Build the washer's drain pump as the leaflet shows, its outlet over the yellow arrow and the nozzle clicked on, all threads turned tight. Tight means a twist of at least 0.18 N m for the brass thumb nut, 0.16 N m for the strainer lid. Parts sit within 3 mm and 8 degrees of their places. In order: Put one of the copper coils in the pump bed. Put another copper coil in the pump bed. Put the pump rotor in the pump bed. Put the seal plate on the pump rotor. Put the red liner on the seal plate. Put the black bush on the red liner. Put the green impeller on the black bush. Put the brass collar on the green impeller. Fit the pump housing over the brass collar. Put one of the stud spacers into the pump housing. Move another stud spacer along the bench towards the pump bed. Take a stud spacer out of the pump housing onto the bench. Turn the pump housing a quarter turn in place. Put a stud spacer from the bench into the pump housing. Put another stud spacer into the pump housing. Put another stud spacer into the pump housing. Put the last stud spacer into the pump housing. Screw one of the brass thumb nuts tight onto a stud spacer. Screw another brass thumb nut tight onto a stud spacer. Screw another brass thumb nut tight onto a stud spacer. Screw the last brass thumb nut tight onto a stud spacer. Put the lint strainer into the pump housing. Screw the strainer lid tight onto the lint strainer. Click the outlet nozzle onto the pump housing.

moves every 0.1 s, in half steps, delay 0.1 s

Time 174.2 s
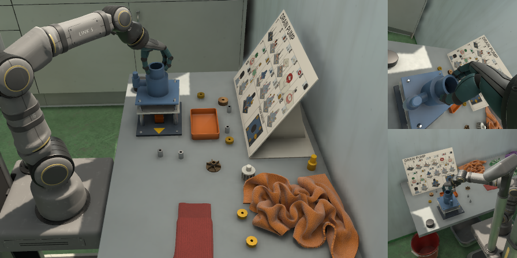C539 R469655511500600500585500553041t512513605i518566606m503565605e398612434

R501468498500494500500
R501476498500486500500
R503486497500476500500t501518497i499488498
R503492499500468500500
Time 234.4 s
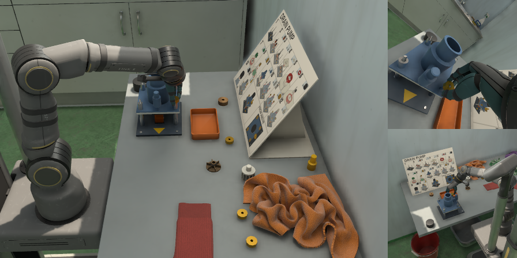C539 R482675499500600500515500599020t513522605i518555606m503555605e412612438

R502500501498580499500t502525490i499484494m501493498
R502498501498614499500t501525490
R504498501501626498500m500493498
R506498502503626499500m500493497e437506524
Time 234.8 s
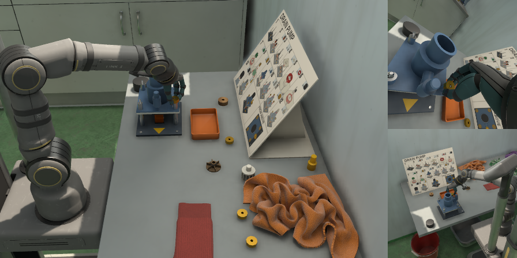C539 R481675499499600499556502583017t513525604i518554605m504555605e406612437

R506498502503622499500
R508498501501598498500
R506498500501564498500t503523491i499487495m500494498
R507498498501534498500t502511497i500495498m500497499
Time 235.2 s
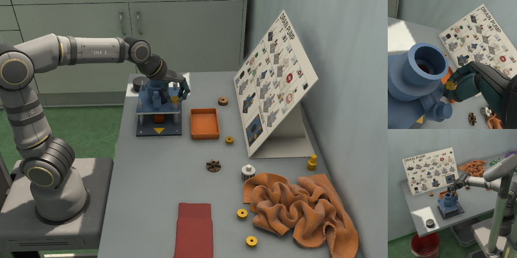C539 R482675500500600500595501532017t511524604i518553605m504554604e397613442

R505498498503516499500t501500500i500501500m500501500
R503498497500482500500t502500500i500502500
R501498496499440502500t502500500i500503501m500502500
R499498497499400502500t501500499i500503500m500503500
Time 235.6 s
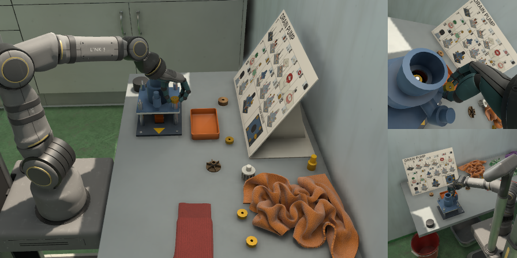C539 R482675500501600500596500529022t511521605i518554605m504555604e396613444

R500500496501380503500i500503500m500502500
R501500496502370501500i500501500
R501500496502366501500t500499500
R503498499503386499500t501504501i500502501m500497501
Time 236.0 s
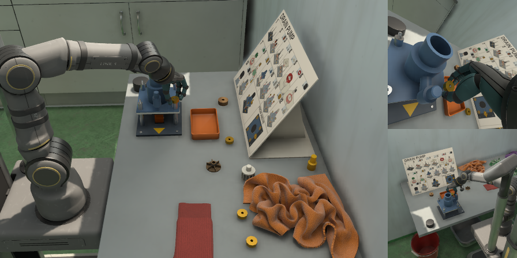C539 R482675499499600499557501582024t512521604i518558605m503557604e402612438

R503498499503424499500
R501500498503460499500t501505500i500501500m500496500
R501500498502480501500i500497499m500500499
R501500498500512500500t501512497i500491498m500498499
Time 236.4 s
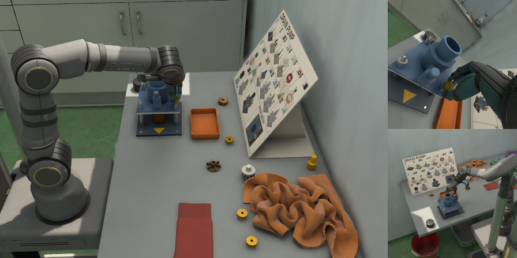C539 R482675499500600500516500599022t512522605i518559605m503554605e412612438

R502500501500558500500t502520493i499487496m500495498
R501500503498598499500t502523492i499486496m500493498
R501498503500616500500t503519493i499489497m500495498
R503498503501618498500t505522492i499487496m500494498
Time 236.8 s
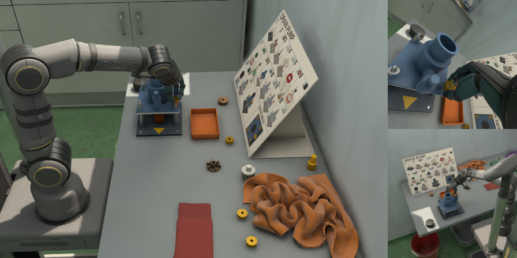C539 R482675499499600499547501588017t510524604i518555605m503554605e407612438

R504498501501618498500t506524490i499486495m501493497
R506498502501614496500
R506498502501588496500t508524490
R506498500501556496500t508520493i500489496m500494497
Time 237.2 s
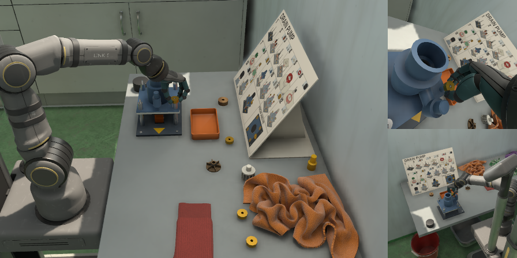C539 R482675500499600499592501540017t507524604i518554604m504554604e399612439

R504498500501528498500t504508498i500497499m500498499
R505498498500516500500t502501500i500502500m500501500
R505498498500510500500t501500500i499503500m500501500
Rt501500500i499503500m500502500
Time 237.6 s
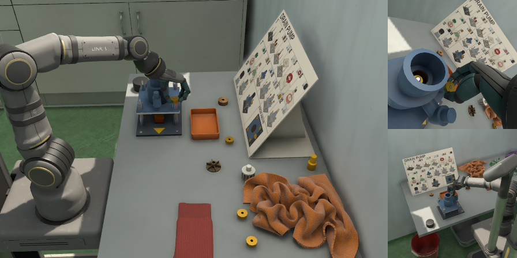C539 R482675500500600500597500522021t507521604i518554604m504555604e398612442

Rt501500499i500503500m500502500
hold
Ri500499500
Rt501502500
R501500498500480500500
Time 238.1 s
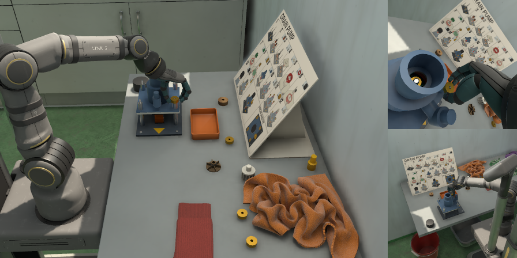C539 R482675500500600500598500521025t508519603i518557604m504557604e399612442

R499500497500442500500e504498474
R499498497500406500500t501503500
R500498496502384501500e537494455
R501498496502386501500t504499501i500500501m500498501
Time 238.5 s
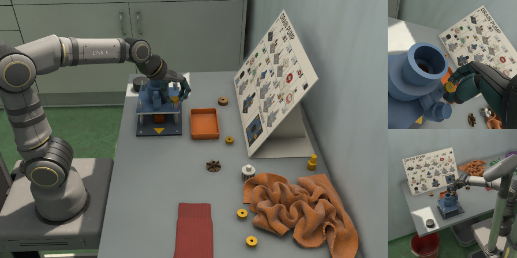C539 R482675500500600500589500545023t509521604i518556604m504557604e399612439

R501500496501416498500i500503501m500497501
R503500497501450498500m500496501
R501500496501476498500t501506499i500497499m500499499
R501500496500494500500t502517496i500490498m500496498
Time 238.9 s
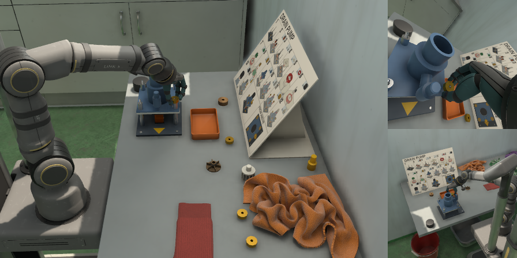C539 R482675500500600500554500584024t512520605i518558605m504555606e405612435

R501500498500532500500t503525491i500484495m500493496
R503498499499570502500t502517495i500490497m500495498
R502498501500598500500t501517495i499489497m500494498
R504498501500608500500t503517494i498488496
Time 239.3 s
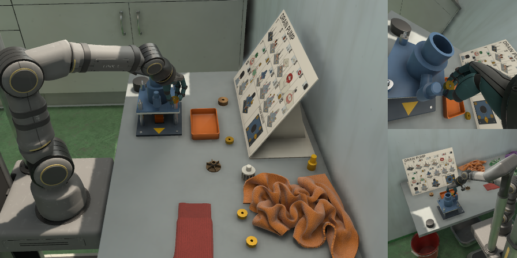C539 R482675499499600500564501577018t512525604i519555605m504554604e404612435

R504498501501600498500t505520493i498487496m500494498
R504498501501572498500t508522492i498486495m500493497
R504498500501542498500t507513496i499492497m500495498
R504498500501524498500t504502500i500499500m500499500
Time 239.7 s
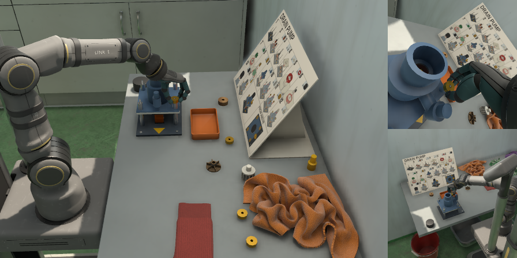C539 R482675500499600500595501532016t505525603i518553604m503554604e401612437

R503498497501514498500t503499500i501502500m500501500
R503498499t503499500i500503500m500502500
Rt503499500i500503500m500503500
hold
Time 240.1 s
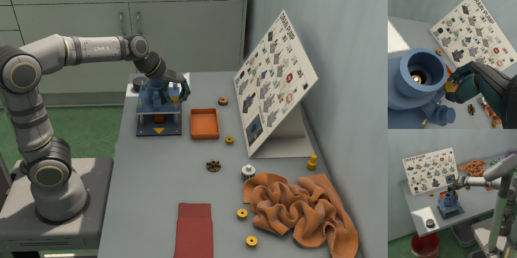C539 R482675500501600500598500521020t505522603i519555604m503555605e402612438

Rt503500500
Rt503501500i500499500
R500498500t504501500i500499500
R500486500
R501470498t503500500i500502500m500502500
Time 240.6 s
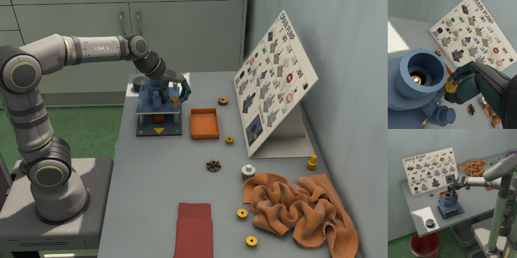C539 R482675500501600500598499521023t507520603i518556604m503557605e402612438

R509458482501502503500t504495501i500507501m500506501
R518456460499506502500t505494501
R533470429500508500500t503495500i499505500m500504500
R543488403500508500500t501498500i499502500m500502500
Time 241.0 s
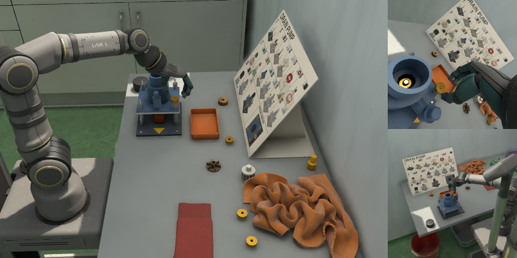C539 R484668496500600500598500519033t512516604i518562605m503562605e400612437

R550504384500510500500t500499500
R553514377500510500500i500501500m500501500
R554520375500512500500
R554520375500512500500
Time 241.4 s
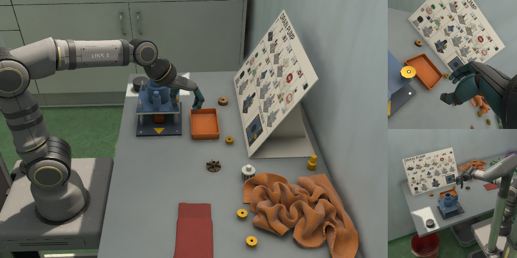C539 R492669478500600500599500514037t513515604i518564605m503564605e397612436

R555522373500512500500
R555520373500512500500
R554522375500512500500
R554520375498512499500
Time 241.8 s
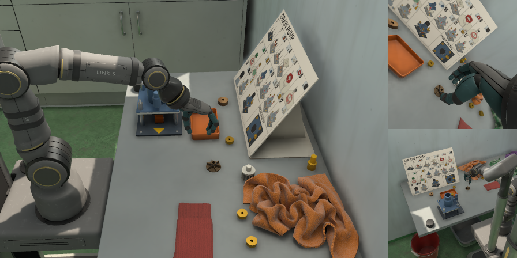C539 R501672456500600501600500507037t513514604i518564605m503564605e399612435

R554520375498510499500
R554520375498510499500
R554522375500512500500
R554522375500512500500
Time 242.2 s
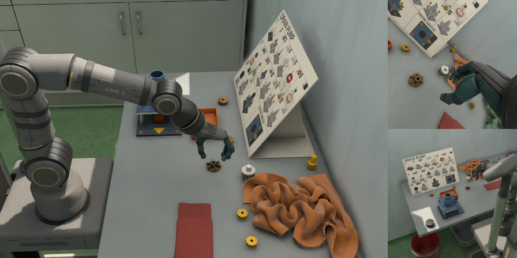C539 R510676436500600500600500501037t513514604i518564605m503564605e406612434

R554522375498512499500
R554522375498512499500
R554522375498512499500
R554522375500510500500
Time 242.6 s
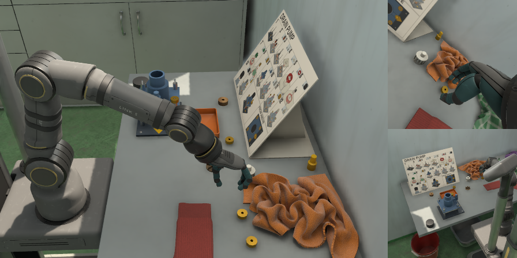C539 R519680415500600500600500494037t513514604i518564605m503564605e418613433

R551522383501510498500
R547524392501508498500
R538526416499508497500
R526528439498506499500
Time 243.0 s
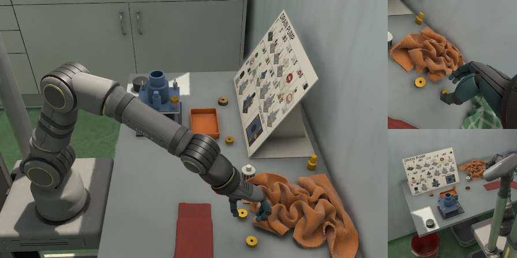C539 R527683395500600501599500489037t513514604i518564605m503564605e431617428

R514526465
R507520483
R502514494
R500510500
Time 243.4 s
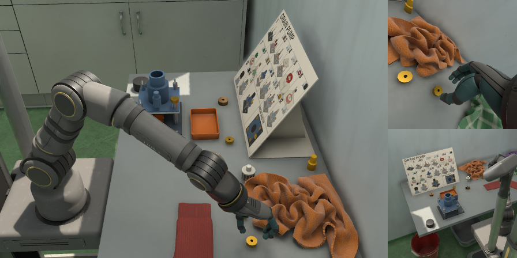C539 R530688389500600500599500487037t513514604i518564605m503564605e437620425

hold
hold
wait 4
R501500503
hold
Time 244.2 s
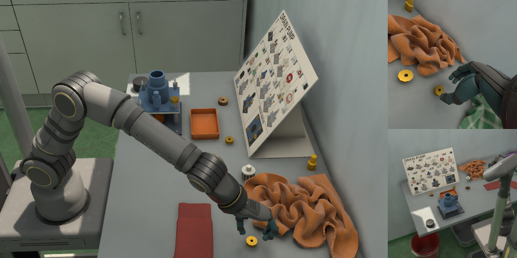C539 R530689389500600500599500487037t513514604i518564605m503564605e437620425

hold
R500500500
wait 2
R498512499
R497526501
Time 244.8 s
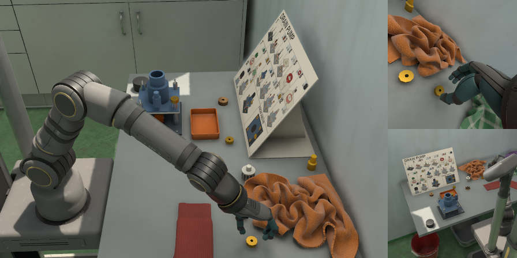C539 R530689389500600500599500487037t513514604i518564605m503564605e437620425

R497536501
R497538501t500503500i500498500m500497500
R497534501t500509500i500492500m500492500
R498528499500502500500t500502500i500499500m500499500
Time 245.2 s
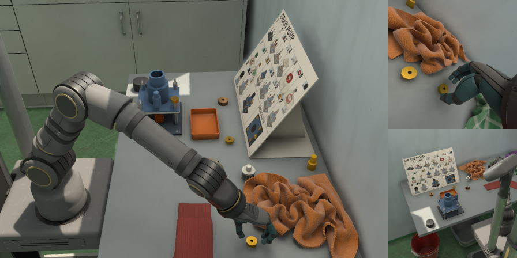C539 R529694390500600500599500487036t513515604i518564605m503563605e438621425

Rt500506499i500497499m500499499
R500508500t500503500i500496500m500496500
Ri500496500m500495500
Rt500503500m500496500
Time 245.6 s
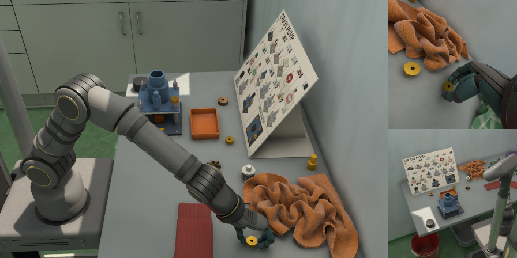C539 R529697390500600500599500486025t513522604i518559605m503559605e438621424

Rt500501500i500501500m500501500
Rt500505499i500498500m500500499
Rt500503499
Rt500503499i500496499m500498500
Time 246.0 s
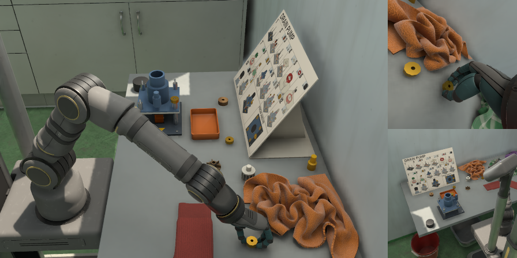C539 R529697390500600500599500486022t513523604i518558605m503557605e438621424

Rt501503499
hold
R499492502500498500500t501505500
R498480506500496500500
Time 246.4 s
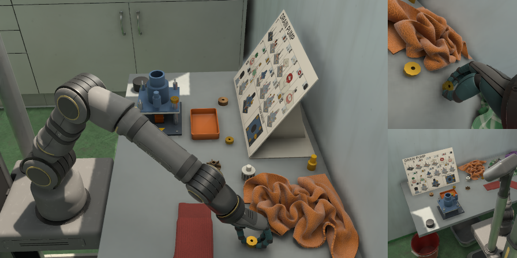C539 R529697390500600500599500486021t513523604i518557605m503555605e438621424

R486470518500488500500t500505499
R468464537500476500500t500506498i500496499m500498499
R448464561500466500500t500507498i500495499
R431466582500462500500
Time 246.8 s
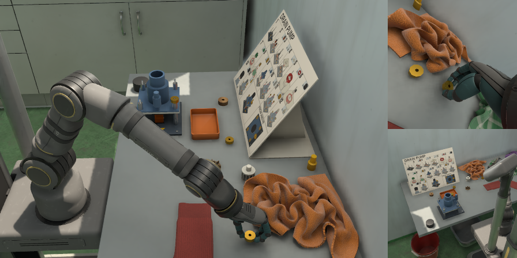C539 R527694392500600500600500492020t513523604i518557605m503555605e435619425

R419468595502458501500t501508498i499494499m500497499
R414470602502454501500t501509498i499493499
R414470602502452501500t501510497
R416470602500450500500m501497499
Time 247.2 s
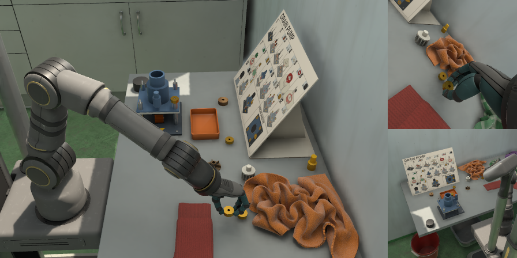C539 R515688407500600500599500516019t513524604i518556605m503555605e422614429

R416472602499450502500
R414472602501450503500i500492498
R415472600501450503500
R415470600501450503500
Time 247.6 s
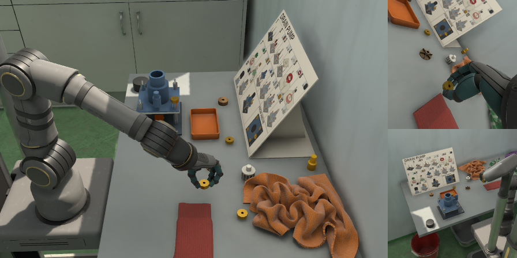C539 R500683424501600499590500543019t513524604i518556605m504555605e407612434

R416470602501450503500
R416472602502450501500
R416472602502452501500
R414470602502452501500
